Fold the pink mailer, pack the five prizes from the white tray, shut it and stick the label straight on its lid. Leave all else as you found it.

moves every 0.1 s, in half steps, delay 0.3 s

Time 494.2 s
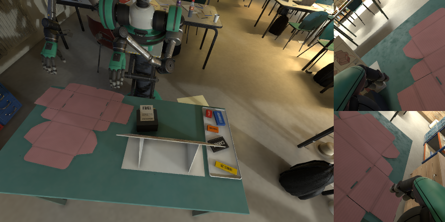C552 R352660444499600500491500400096t515488623i521606624m504606625r487607622l472604602e369548520 L447640407500600500509500600096t515512623i521394624m504394625r487393622l472396602e513646452

hold
B499498500
B498494500
B495487501
B492481501
B490475501
B488469501
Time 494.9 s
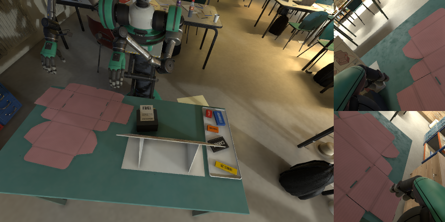C552 R351660445499600500491500400096t515488623i521606624m504606625r487607622l472604602e368548520 L446640408499600500509500600096t515512623i521394624m504394625r487393622l472396602e512646452

B486464502
B484460502
B483457502
R499500502 B482455502
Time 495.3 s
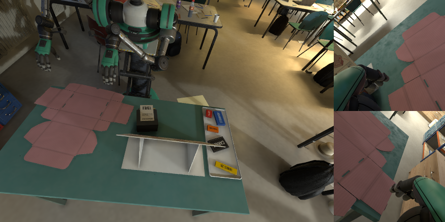C552 R340660450499600500491500400096t515488623i521606624m504606625r487607622l472604602e359548525 L436640413499600500508500600096t515512623i521394624m504394625r487393622l472396602e503646457

B482453502
B482452502
B482453502
B482455502
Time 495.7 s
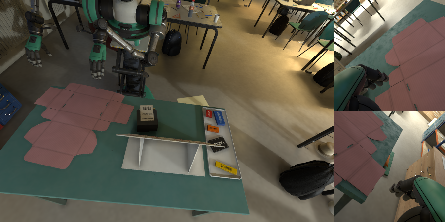C552 R323660458499600500492500400096t515488623i521606624m504606625r487607622l472604602e342548532 L419640422500600500508500600096t515512623i521394624m504394625r487393622l472396602e486646466

B483458502
B484461501
B486465501
B488469501
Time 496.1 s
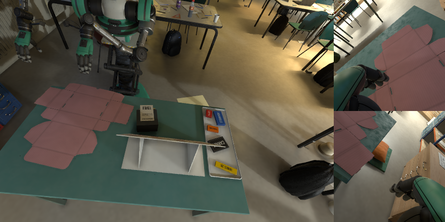C552 R304660466500600500492500400096t515488623i521606624m504606625r487607622l472604602e323548541 L400641431500600500507500600096t515512623i521394624m504394625r487393622l472396602e468646475

B491475501
B493482501
B495488501
hold
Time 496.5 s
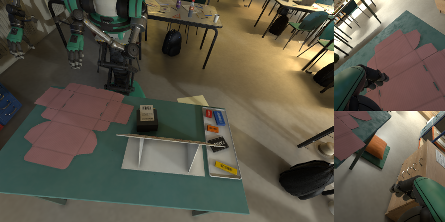C552 R291660472500600500493500400096t515488623i521606624m504606625r487607622l472604602e309548548 L387640437500600500507500600096t515512623i521394624m504394625r487393622l472396602e454646482

hold
hold
hold
hold
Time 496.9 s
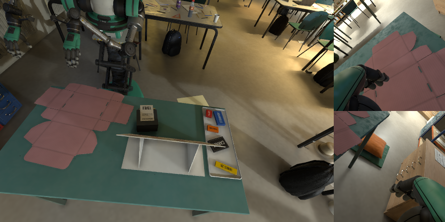C552 R287660474500600500493500400096t515488623i521606624m504606625r487607622l472604602e303548550 L383640439500600500507500600096t515512623i521394624m504394625r487393622l472396602e448646485

L499498502
hold
hold
hold
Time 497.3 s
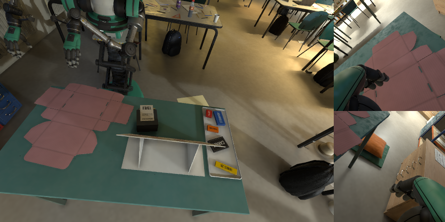C552 R287660474499600500493500400096t515488623i521606624m504606625r487607622l472604602e303548550 L384641439500600500507500600096t515512623i521394624m504394625r487393622l472396602e448646485

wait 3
R498500499
R494500495497502500500
R488502489494504501500
R482502484493506500500
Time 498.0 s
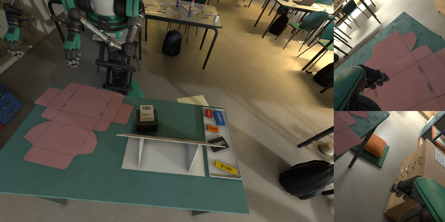C552 R287660474499600500493500400096t515488623i521606624m504606625r487607622l472604602e303548550 L384640439500600500507500600096t515512623i521394624m504394625r487393622l472396602e449646485

R476504482491506499500
R474508478490508500500
R473510473487510501500
R471514469486512499500
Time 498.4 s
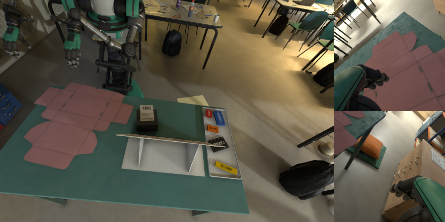C552 R285661472499600497490497401096t515488623i521606624m504606625r487607622l472604602e300551552 L384640439500600500507500600096t515512623i521394624m504394625r487393622l472396602e449646485

R470518463486512499500
R472522457487512498500
R477526451487514498500
R483530445487514498500
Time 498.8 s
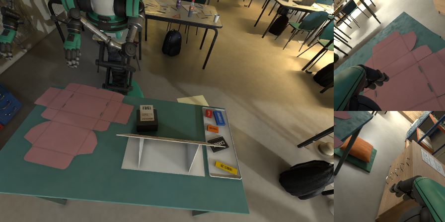C552 R279663466499599489484489402096t515488623i521606624m504606625r487607622l472604602e291562557 L384640439500600500507500600096t515512623i521394624m504394625r487393622l472396602e449646485

R492534440487514498500
R501536434487514498500
R511536427488514496500
R524536419491512496500
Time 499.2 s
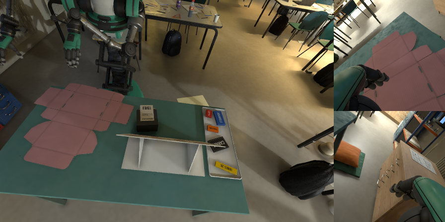C552 R274669456500598480474480405096t515488623i521606624m504606625r487607622l472604602e281580559 L384640439500600500507500600096t515512623i521394624m504394625r487393622l472396602e449646485

R538532414492510497500
R553528410492510497500e508606439
R566520407492508497500e517590429
R578510403493504500500
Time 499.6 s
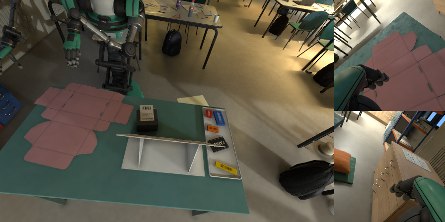C552 R276677441501596473465475410096t515488623i521606624m504606625r487607622l472604602e277602553 L384640439500600500507500600096t515512623i521394624m504394625r487393622l472396602e449646485

R586506409496504499500
R594498412496502502500e542562415
R597490417496500505500e547546415
R598486423497498508500e552536419
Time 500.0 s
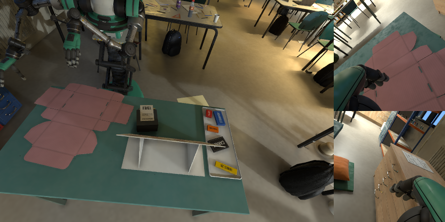C552 R289682422501595469460472413096t515488623i521606624m504606625r487607622l472604602e280622539 L384640439500600500507500600096t515512623i521394624m504394625r487393622l472396602e448646485

R597480432496498509500e554526423
R594476439495496511500e553518430
R588474450495496514500e550512438
R581472457495496514500e547506445
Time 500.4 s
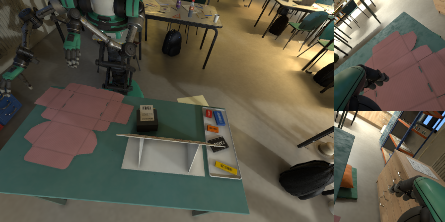C552 R309681404499594467460470413096t515488623i521606624m504606625r487607622l472604602e289633521 L384640439500600500507500600096t515512623i521394624m504394625r487393622l472396602e448646485

R569472463496496512500e543500455
R556474471496496509500e536498464
R544478480497496508500e526498474
R531486488496498505500e517498483
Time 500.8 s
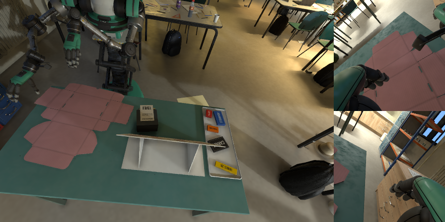C552 R327676392492593464466464413096t515488623i521606624m504606625r487607622l472604602e300636508 L384641439500600500507500600096t515512623i521394624m504394625r487393622l472396602e448646485

R518490493498500503500
R506494499499500502500
hold
hold
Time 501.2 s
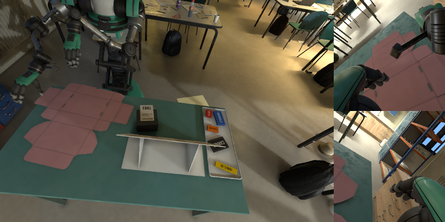C552 R336672387487592462470460413096t515488623i521606624m504606625r487607622l472604602e306635501 L384641439500600500507500600096t515512623i521394624m504394625r487393622l472396602e448646485

R500500500
Rt500502501i500498501m500497500r500497500l500498501 L504502495t500498501i500502501m500503500r500503500l500502501
R500504500t500505502i500497501m500498500 L519510477496500499500t500495502i500503501m500502500e534494490
R500508500t500502501i500498501m500498500 L535518459493500500500t500498501i500502501m500502500e565486483
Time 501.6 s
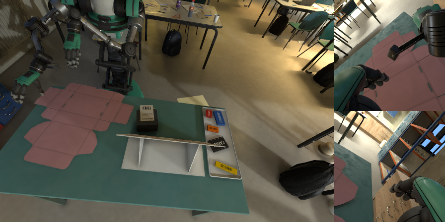C552 R337671387487591462471459414096t515488623i521606624m504606625r487607622l472604602e307635501 L384640439500600500507500600096t515512623i521394624m504394625r487393622l472396602e449646485

R501510498t500505501i500498501r500497500l500498501 L545520449492498501500t500495501i500502501r500503500l500502501e577478482
R501508498t500511502i500495501m500497500r500495500l500496502 L545522449492500501500t500490502i500505501m500503500r500505500l500504502e573480489
R501508498t500502500i500499500r500498500l500501500 L544522450492500501500t500498500i500501500r500502500l500499500e560490496
R500510500t500502499i500496499m500495500r500495500l500498501 L541524451492500501500t500497499i500504499m500505500r500505500l500502501
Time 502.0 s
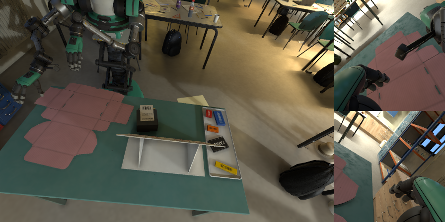C552 R337672387487591462470459414096t515491624i521603625m504604625r488604622l472602603e307635501 L388643433500600496507504600096t515508624i521397625m504396625r488396622l472398603e455644483

R500508500t500500499i500496500m500495500l500496502 L541522451492500501500i500503499m500505500l500504502
R498508499t500503500i500496500m500495500r500495500l501494503 L542522449492500501500t500497500i500504500m500505500r500505500l500506503
R501510498t500503500i500496500m500495500r500496500 L544522450492498501500t500497500i500504500m500505500r500504500l500504502
R500510500t500505500i500496500m500495500r500495500l500499501 L544522450490498500500t500495500i500506500m500505500r500505500l500501500
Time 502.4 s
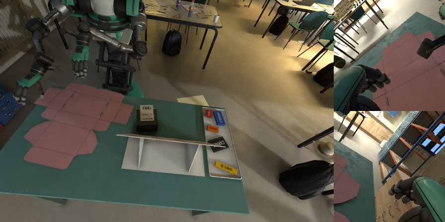C552 R337674387487591462471459414087t515497625i521598625m504600625r488598622l472600605e307636501 L397648422499600490507510599086t515502625i521402625m504400625r488402622l472400605e467642482

R500510500i500496500m500495500r500496500l500497501 L542522449490500500500i500505500m500505500r500504500l501502501
R498508499t500504500i500498500m500499500r500495500l500495502 L542524449490500500500t500495500m500502500r500506500l501505502
R500508500t500514500i500492500m500496500r500496500l500496501 L544524450490500500500t500485500i500508501m500505500r500504500
R500508500t500504500i500496500m500495500r500496500l500496501 L541522451490500503500t500495500i500506500m500505500r500504500
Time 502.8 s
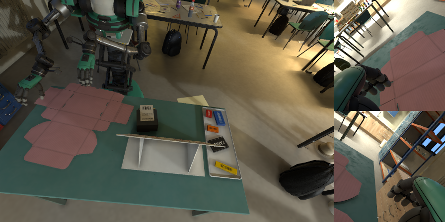C552 R337676387487591462471459414076t515502625i521593626m504593625r488592622l472595607e308637501 L406652411499599484506516599075t515498624i521408625m504407625r488408622l472405607e474643484

R501510498t500502500i500496500m500495500r500496500 L542522449492498501500m500505500r500503500l500504501
R501510498t500501500i500496500m500495500r500495500l499499499 L542522449490498500500t500501500i500503500m500505500r500505500l500505500
R500510500m500495500r500496500l499502499 L544524450490500500500m500505500e521496505
R500508500t500503500i500496500m500495500r500495500l499503498 L543524452490500500500t500494500i500503500m500501500r500505500l499505500
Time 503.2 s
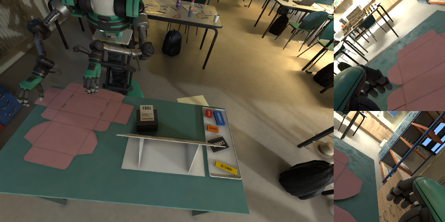C552 R337678386487591462471459414062t515510625i521587626m504588625r488587622l473585610e308637501 L414657400498598478506522597059t515488624i521416626m504412625r488413622l473410609e479644486

R500508500t500503500i500496500m500495500l499503498 L541522451490500500500t500483498i500509499m500503499r500504500
R500508500t500503500i500498500m500499500r500495500l499508498 L541522451490500503500t500497500i500504500m500505500r500505500l500505500
R498508499t501514498i500493499m500497499l499507498 L542522449490500503500t499500500i500503500r500504500l500504500
R500510497t500504500i500495500m500495500r500495500l499501499 L542522449490498500500t500501500i500503500m500504500r500505500l500504500
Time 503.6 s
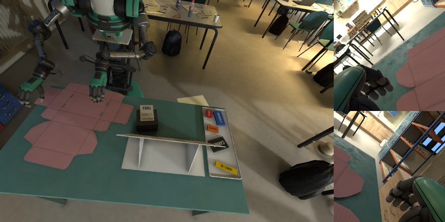C552 R337680386487591462471459414055t515512625i521582626m504582625r488581622l473583611e309638501 L423662389499596472506528596053t515486624i521419626m504416625r488418622l472417609e482644487

R501510498t499503500i500495500l500492500 L542522449490498500500t500498500m500505500l500503500
R500510500t499502500i500496500m500496500r500495500l500489500 L541522451490500500500t500497500i500505500m500505500r500505500l500505500
R500508500i500496500m500495500r500496500l500490499 L541522453490500500500t500497500m500504500
R500508500t500503500i500495500m500495500r500495500l500491499 L537524455492500501500t500497500i500504500m500505500r500505500l500505500
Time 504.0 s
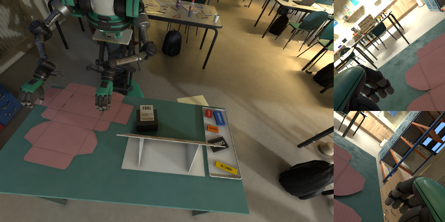C552 R337682386487591462471459414041t516520624i521576625m504578625r488576622l472586610e310639501 L432667378498594466505534594042t515481624i521425625m504422625r488424622l472422609e483644487

R500508500t500502500i500496500m500496500r500496500l500496500 L529530464493500500500t500497500i500504500m500504500r500504500l500504500
R498510499t500503500i500495500m500495500r500495500l500495500 L519536477t500497500i500505500m500504500r500505500l500505500
R498510499t500503500i500496500m500495500l500496500 L507544490497500500500t500497500i500504500m500504500r500504500
R501508498t500503500i500495500m500495500r500495500l500495500 L501548496t500496500i500505500m500504500r500505500l500505500
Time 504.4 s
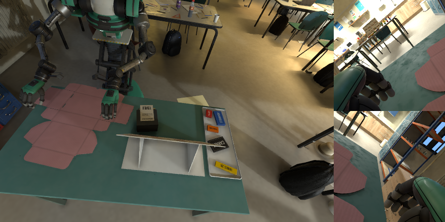C552 R337684386487591462471459414033t515523624i521570625m504572625r488570622l472573609e311639501 L440672368497592461505539592033t515478624i521430625m504429625r488430622l472428609e481643486

R501508498t500503500i500496500m500495500l500496500 L498552499t500496500i500504500m500504500
R500508500t500504500 L499546502t500496500m500504500
Rt500504500 L499528502t500496500
Rt500502500i500498500 L500508500t500495499i500503499m500501500
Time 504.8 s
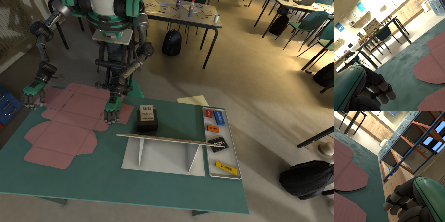C552 R337686385487591461471459414024t515526624i521565625m504566625r488565622l472567609e311640501 L442682365497591460505541591024t515474624i521436625m504434625r488435622l472433609e478644485

Rt500507498i500495499m500498499 Lt501489497i500507498m500502499
Rt500501500i501500500m500499500 Lt500499500i500501500m499500500
Rt500503500i500499500 Lt500496499i500501500m500502500
Rt500498501i500503500m500501500 Lt499506502i500496501m500499501
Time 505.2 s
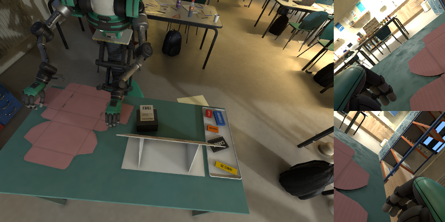C552 R337687385487591461471459414018t515530624i521562625m504563625r488563622l472566609e312641501 L441687366497591459505541591015t515468624i521439625m504437625r488437622l472435609e476645486

R502510501i500502500m500501500 L500510500t499504501m500500501
R503526500 L500526500
R504536501 L499536502
R504532501 L499532502
R503520502 L500522503
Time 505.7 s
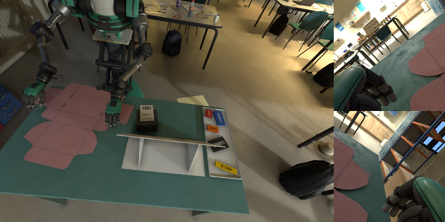C552 R337688385487591461471459414016t515532624i521562625m504563625r488563622l472566609e312641501 L441688365497591459505541591015t515468624i521439625m504437625r488437622l472435609e476646486

hold
R500512497t500496501 Lt501506502
hold
Rt500494502 Lt501508503
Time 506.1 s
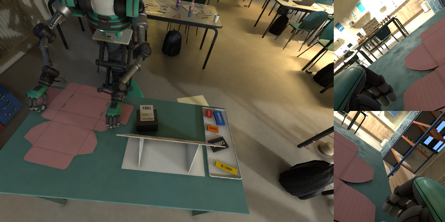C552 R338693386487591461471459414014t515534623i521563625m504563625r488563622l472566609e314643501 L441692366497591459505541591012t515465623i521438625m504437626r488437622l472435609e474646486

R503510500t500493502 L498514503t501509503
R509508504t500492502 L493510510t501510503e511506505
R512508511t501491502 L493508517t501512503
R511508515t502489502 L499506522501498498500t502514503
R506508522500498500500t502488503e485498511 L505508531t502514503
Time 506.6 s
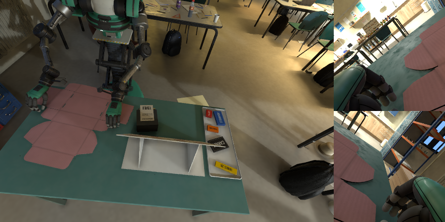C552 R338693386487591461471459414013t514535623i521563625m504563625r488563622l472566609e314643501 L441692366497591459505541591010t514463623i521438625m504437626r488437622l472435609e474647486

R506506526500496500500t501487503 L508510540500496500500t501515503
R505506531503496500500t500486503 L510510547502494501500
R505510534503496500500 L511512550503494500500t499515502
R505510534502494501500t499487502 L509512549
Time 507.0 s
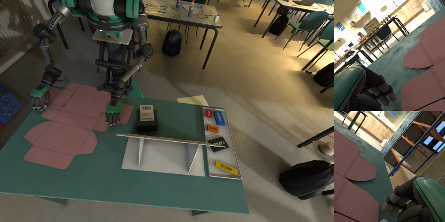C552 R340693388487591461471459414012t516536623i521563625m504563625r488563622l472566609e312644502 L440692370498591459504541591012t516465624i521438625m504437626r488437622l472435609e478649489

R508510533502494501500t498486502 L509512549501496498500t497515502
R508510533 L511512550501494498500
R506510532503496500500t497486502 L511514550503494500500t497514502
R505512534503494500500 L511514550503496500500t497514501
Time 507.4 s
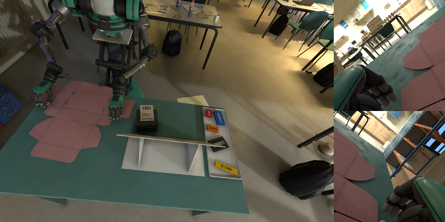C552 R341693395488591460474459413014t517534624i521563625m504563625r488563622l472566609e308644506 L442691380499591459501541591014t517467624i521438625m504437626r488437622l472435609e485654496

R505512534502494501500 L509514549503496500500e529508531
R505512531502496501500t497486502 L508514543501496498500t496515501
R505512524502496501500t497487502 L507512535l500501500
R499504512 L507506520504498498500t499504501m500501499r500501500
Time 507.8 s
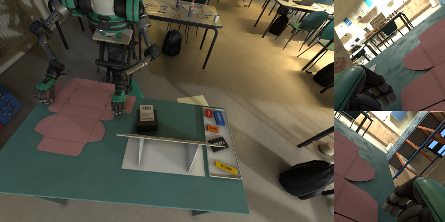C552 R342693401490591460477459412016t516532624i521563625m504563625r488563622l472566609e304644510 L444691390500591458497542591015t517468624i521438625m504437626r488437622l472435609e491657503

R492492501t498485502i500501500m500501500r500501500l500501500 L512494504t500496500i500502500m500503499r500503500l500503500
R488478496t498484502i500503501m500502501r500502500l500502500 L512482497t501488497i500506498m500505498
R490468497t498489501i500501500m500501500r500501500l500501500e487480498 L509468501500500500500t502477492i500512496m500507498r500504500l500504500
R492458501t500494500i500504500m500504500r500504500l500504500 L506462509t502480492i500511496m500506498
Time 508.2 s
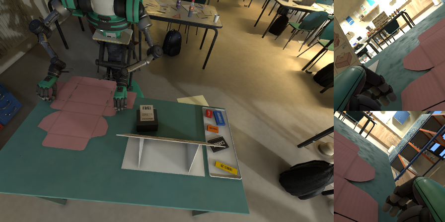C552 R343693405491591460479459411017t515531624i521563625m504563625r488563622l472566609e301644513 L445691396501591459496541591017t515470624i521438625m504438626r488437622l472435609e495658508

R493458502t501505499 L506462512t499509503i500496502m500500501
R496468502t502509498 L504474508t499510504m500497502
L502488504t499508503i500497501m500498501
Lt499503502i500500501m500499501
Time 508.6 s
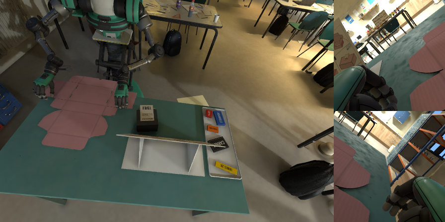C552 R341687405490591460479459411034t513516626i521565625m504565625r488566622l472568609e299640513 L447686397502591459496541591000t516454619i521445623m504445623r488441622l472439609e497656507

Rt500502500 L500500500t500496499i500503499m500501499
Rt500499500i500501500m500501500r500501500l500501500 Lt502486496i499507498m500504499r500501500
R500494503496490499500t500499500 L489500515501508496500t500501500i500499500m501500500
R501486506488476496500 L474498536501524491500t500500501i500500501m500500501l500501500
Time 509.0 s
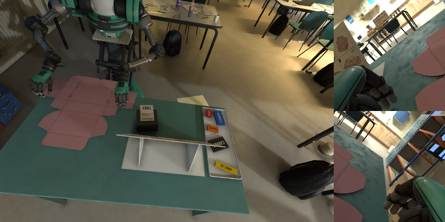C552 R341683405490591460479459411028t515525624i521568625m504568625r488568622l472570609e298639513 L448682398502591459496541591007t515464623i521441625m504443625r488442622l472440609e499655508

R500480510484468495500t500499500i500502500m500502500r500502500l500502500 L465498551502534487500t499506502i501499501m500498501
R500480510482464497500i500501500m500501500r500501500l500501500 L462496556503536485500t500501500m500501500
R501480508481464496500t500498500i500502500m500502500r500502500l500502500 L462498556505538484500t501495499i500503499m500502499e534474508
R501482508481464496500t500499500i500501500m500501500r500501500 L463498555505538484500t500502501i500499500m500501500e532470504
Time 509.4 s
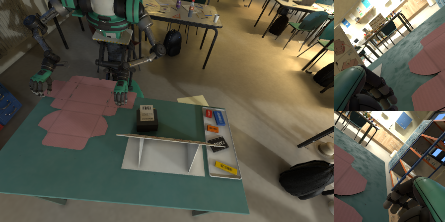C552 R341682405494590457486456411029t515524624i521569625m504569625r488569622l472571609e295638516 L445682401502591460504540591002t515460623i521443625m504444625r488442622l472440609e501655509

R501480506482464494500t500497500i500502500m500503500r500503500l500503500 L463498555503536485500t500502501i499500500r500501500
R499480504484464495500t500499500i500501500m500501500r500501500l500501500 L461496553503536485500t500498500i500502500m500501500l500501500
R500480507482464497500t500497500i500503500m500503500r500503500l500503500 L461496553505538486500t500499500i500499500m500499500
R500480507481464496500t500499500i500501500m500501500r500501500l500501500 L461496553505538486500t500502500i500499500m500500501
